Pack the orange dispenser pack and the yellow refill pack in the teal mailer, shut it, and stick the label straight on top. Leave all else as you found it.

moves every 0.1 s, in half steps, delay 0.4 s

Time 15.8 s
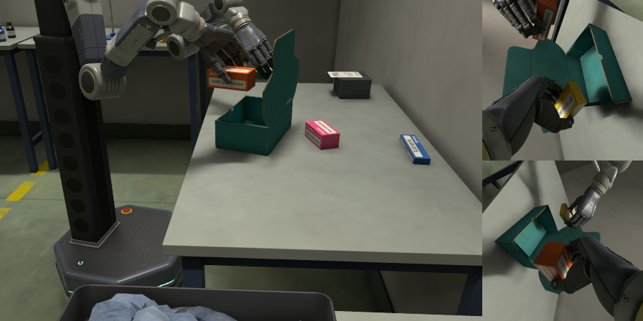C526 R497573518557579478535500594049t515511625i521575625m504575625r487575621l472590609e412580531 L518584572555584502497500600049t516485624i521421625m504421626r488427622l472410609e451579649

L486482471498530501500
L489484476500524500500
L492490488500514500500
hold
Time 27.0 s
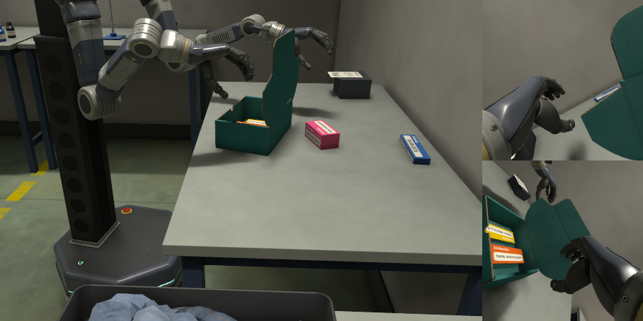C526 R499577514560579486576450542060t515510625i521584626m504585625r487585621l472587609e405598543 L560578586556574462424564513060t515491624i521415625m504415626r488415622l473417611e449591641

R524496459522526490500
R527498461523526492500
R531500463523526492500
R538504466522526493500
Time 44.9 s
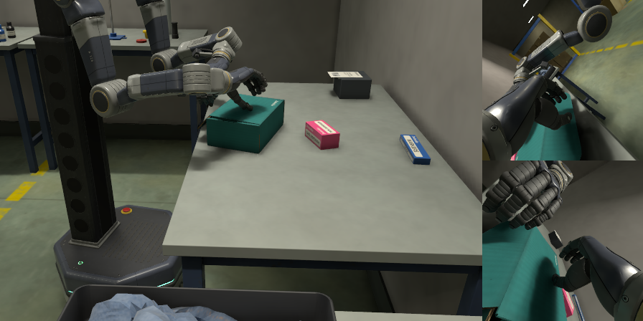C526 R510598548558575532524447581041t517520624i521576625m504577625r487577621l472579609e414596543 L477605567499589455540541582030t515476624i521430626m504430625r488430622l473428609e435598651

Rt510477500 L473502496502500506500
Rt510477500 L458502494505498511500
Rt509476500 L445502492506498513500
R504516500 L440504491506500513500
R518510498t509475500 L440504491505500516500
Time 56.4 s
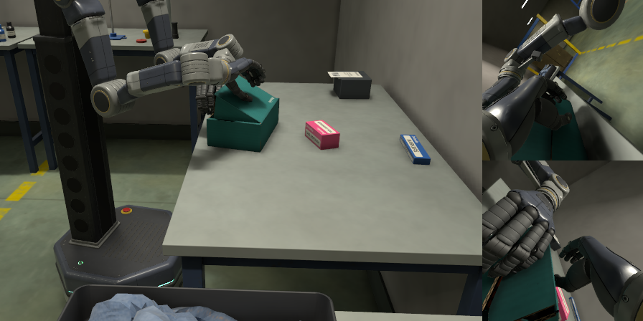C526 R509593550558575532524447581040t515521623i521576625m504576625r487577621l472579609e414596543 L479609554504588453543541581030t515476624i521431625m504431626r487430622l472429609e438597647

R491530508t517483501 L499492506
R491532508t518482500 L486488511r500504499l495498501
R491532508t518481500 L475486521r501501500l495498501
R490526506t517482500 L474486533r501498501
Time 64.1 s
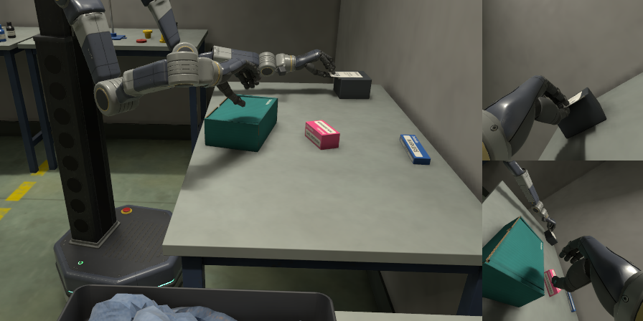C526 R504587528557576532525447581044t515517625i521576625m504576625r487577621l472579609e420591533 L584605651582557500443582500000t515463624i521449626m503448626r487450622l473451609e452590641

hold
R496498498496508512500t500505500i500495500m500495500r500495500l500495500 L498486501
R491498494491514523500 L497468502
R487498491489516528500t500505500i500495500m500495500r500495500l500495500 L497458502
R485498491488516529500t500501500i500499500m500499500r500496500l500497500 L495452503
R488498493489514524500t500509498i500495499m500498499 L497456502t501491497i499509496
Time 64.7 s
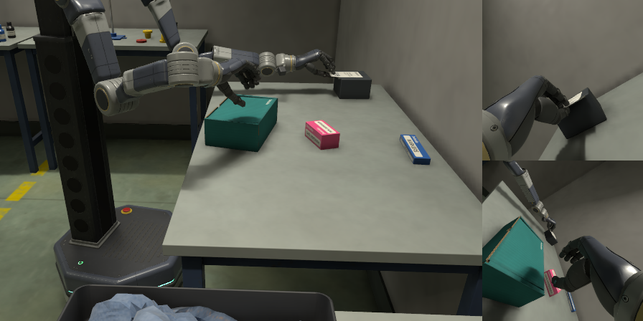C526 R504587527556577532527447581044t515517625i521576625m504576625r487577621l472579609e420591533 L584605651582557500443582500000t515462624i521449626m503448626r487451622l473451609e451590642

R492498495492512517500t499502500i500498500m500499500 L497460502
R493500497494510516500t500508498i500496499m500498499 L497464502
R493498497494510516500t499500500i501500500m500500501 L496460500
R492498495491512520500t500498500i500501500 L493450497e510494560
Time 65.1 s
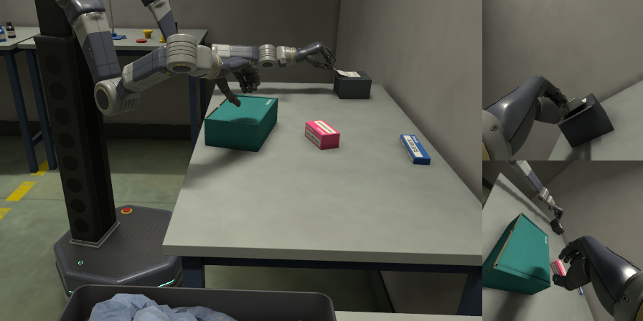C526 R502588525541589518546462580034t516522625i521571625m504571625r487571621l472573609e420590531 L584596652582557500443582500000t515460623i521449626m504449625r488454621l473451609e450592649

R491498494491512523500 L490444495e512490552
R490500492490514525500 L478448476501504497500e501494539
R489502490488516526500 L459460458499504498500e486504516
R489502490489518528500 L443476437499506498500
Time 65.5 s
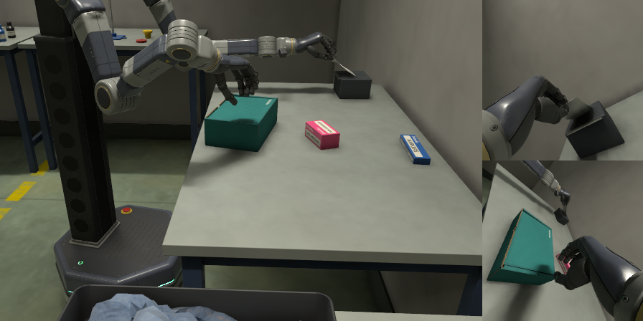C526 R500588524530595511557473578026t515528623i521568625m504570625r487570621l472572609e422589530 L583588652582558501442582499000t515460623i520449625m504449625r488455621l473451609e451593665

R489500490489518528500 L434488426498508497500
R489500490488516526500 L430496419498508497500
R491502489488514526500 L430496419498506497500t500492497m501505497
R494500494492510517500 L431494421499506498500
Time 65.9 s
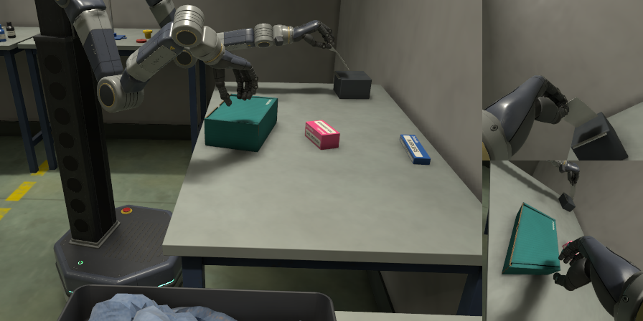C526 R497589521511599500569492572030t515524624i521569625m504570626r487570621l472572609e425587528 L577578645582557498443582500000t515460623i520449625m504449625r488455621l473451609e448594669

L432494423499508498500e464510478
L431492421501508497500
R497500502500500500500 L431492421501508497500
L431494421500508500500
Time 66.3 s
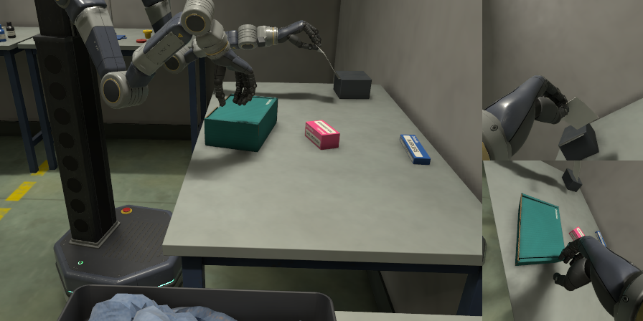C526 R495589518491599492577512563030t515524624i521569625m504570626r487570621l472572609e428583525 L562577627583555493445584502000t515460623i520449625m504449625r488455621l473451609e438598664

L432494423500506500500
L432494423500506500500
L431494421500508500500
R498498501 L431496421501508502500
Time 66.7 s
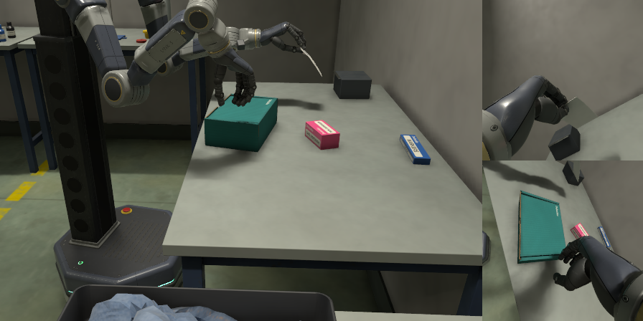C526 R495589518490599491578514562030t515524624i521569625m504570626r487570621l472572609e428583525 L547575609584554489447584505000t515460623i520449625m504449625r488455621l473451609e431599661

L431498421501508502500
L431500421501508502500
L432504423501506502500
L432506423501506502500
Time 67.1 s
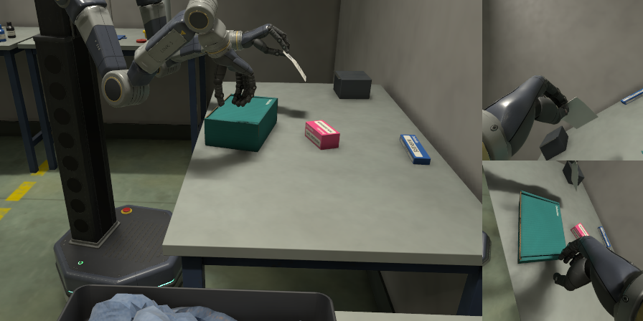C526 R495589518490599491577514562030t515524624i521569625m504570626r487570621l472572609e428583525 L532574591583554484447584508000t515460623i520449625m504449625r488455621l473451609e431599659

L432508423501508502500
L439508430502506503500
L448510441502506503500
L459508455
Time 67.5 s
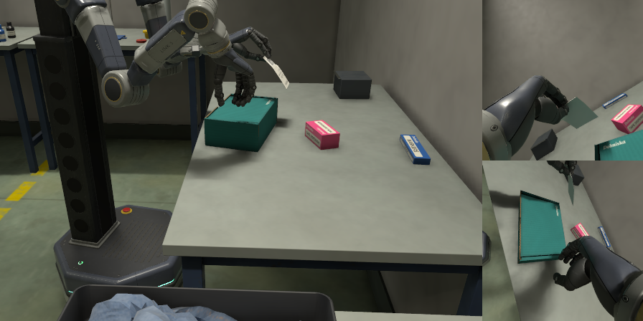C526 R495589518490599491577514562030t515524624i521569625m504570626r487570621l472572609e428583525 L516575573581555481446583512000t515460623i520449625m504449625r488455621l473451609e435598654

L471506469501504502500
L482504483
hold
hold
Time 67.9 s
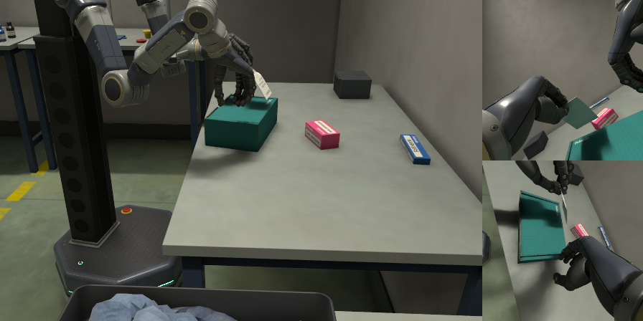C526 R495589518490599491577513562030t515524624i521569625m504570626r487570621l472572609e428583525 L504577558579557478445582516000t515460623i520449625m504449625r488455621l473451609e439596647

hold
hold
hold
L499498506
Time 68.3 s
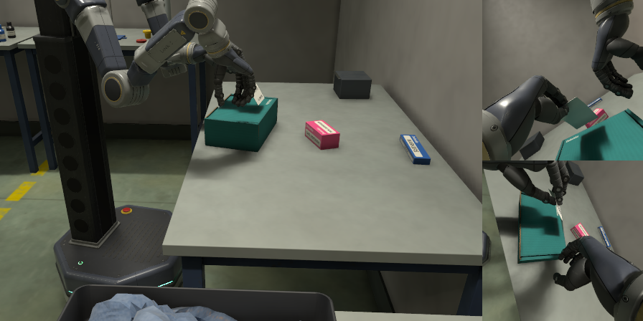C526 R495589518490599491577513562030t515524624i521569625m504570626r487570621l472572609e428583525 L501578554578557477445582517000t515460623i520449625m504449625r488455621l473451609e440596646

hold
hold
hold
L498516501
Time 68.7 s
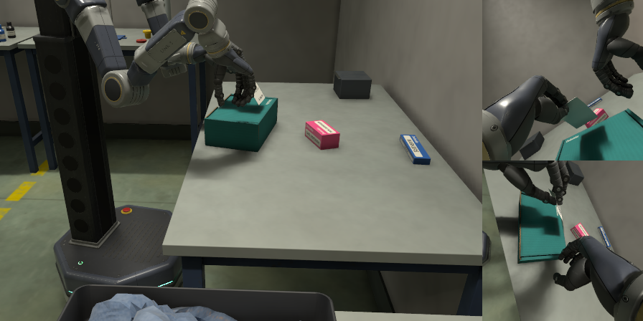C526 R495589518490599491577513562030t515524624i521569625m504570626r487570621l472572609e428583525 L501578554578558477445582517000t515460623i520449625m504449625r488455621l473451609e439596646

L498532501
L492536503e498504511
R500498504 L486536504t500493498m500504498
R507500519 L481534507
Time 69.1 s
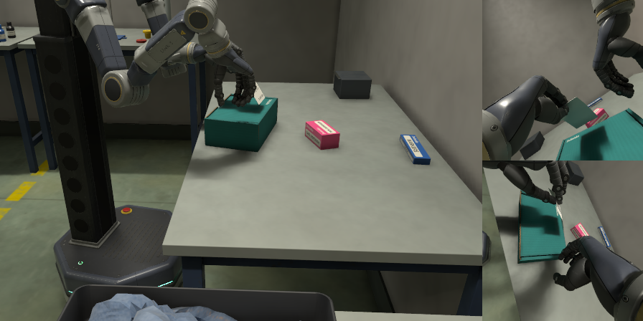C526 R495589518490599491577513562030t515524624i521569625m504570626r487570621l472572609e428583525 L501579554578558477445582517000t515460623i520449625m504449625r488455621l473451609e439596646

R515504538 L479530508
R524506560 L479530508
R534506576 L479530508
R539508587500500500500 L482528509
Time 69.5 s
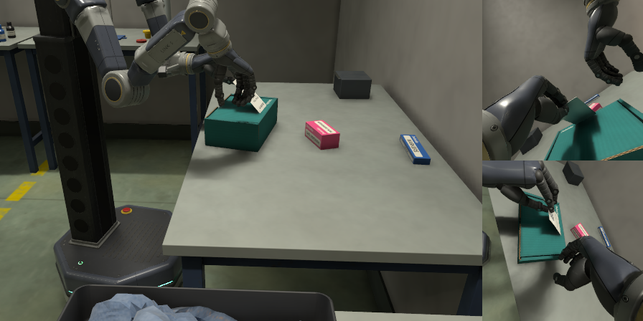C526 R495589520490599491578513562030t515524624i521569625m504570626r487570621l472572609e429584526 L498587555578558477445582517000t515460623i520449625m504449625r488455621l473451609e437597649

R539514591 L485526507
R533522578 L487524506
R526530559 L487522506
R513534532
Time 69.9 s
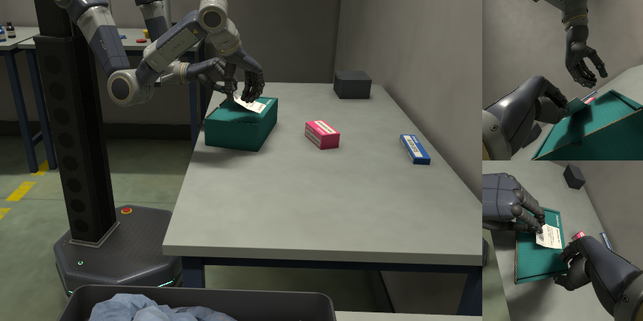C526 R503591535489599491577514562031t515524624i521569625m504570626r487570621l472572609e432584531 L494594556578558477445582517000t515460623i520449625m504449625r488455621l473451609e434598651

R502534511 L496502500
R498528501
R497522499
R498512501
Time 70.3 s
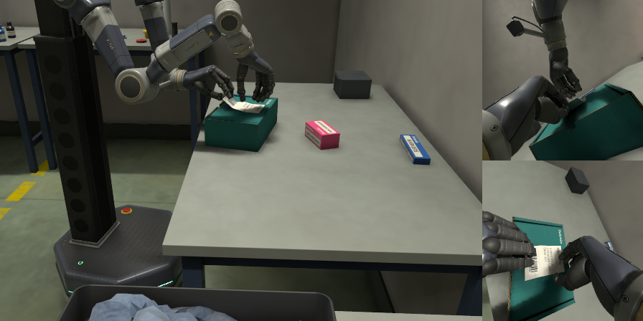C526 R509598548489599491577514562031t515524624i521569625m504570626r487570621l472572609e433586536 L492599557578557477445582516000t515461623i520449625m504449625r488455621l473451609e432599652

hold
hold
Lt500496499i500505499m500502499
Ri501501501 Lt501500500i500499500m500500501
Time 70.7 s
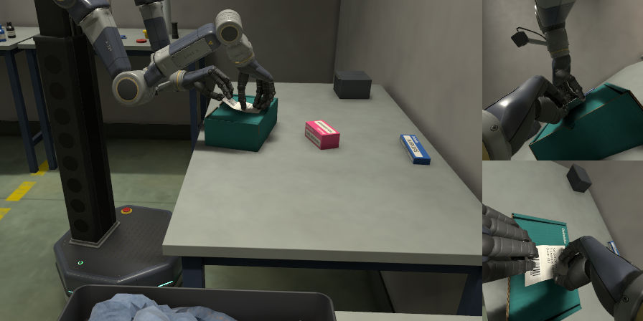C526 R509602548490599492578513562029t515524624i521569625m504568625r487570621l472572609e431587537 L492599557578557477445582516000t515461623i520449625m504449625r488454621l473451609e432599652

Lt500502500i500498500m500498500r500498500l500498500
Ri501502501 Lt500503500i500494501m500497500r500497500l500497500
Rm499502501 Lt500503499i500495500m500495499r500495500l499495500
Rm499503501 Lt500507500i500491499m500490500r500493500l499492500
